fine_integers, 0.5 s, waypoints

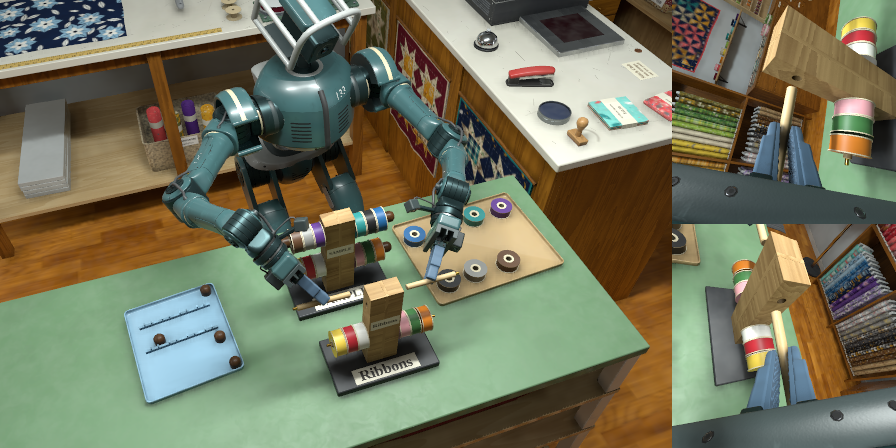R 679 -284 233, 62 48 -62, 76 -17 62, 11. L 731 -57 221, 66 -70 -27, -34 4 -94, 11. Base. Camera 1338 -598 1219, -61 32 -73, 47 88 -1
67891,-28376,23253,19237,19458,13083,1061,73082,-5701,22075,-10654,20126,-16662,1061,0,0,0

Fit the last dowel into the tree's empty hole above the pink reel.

70150,-27543,21653,18543,19864,13074,0,73164,-5972,21475,-10659,20121,-16653,2,5,30,0
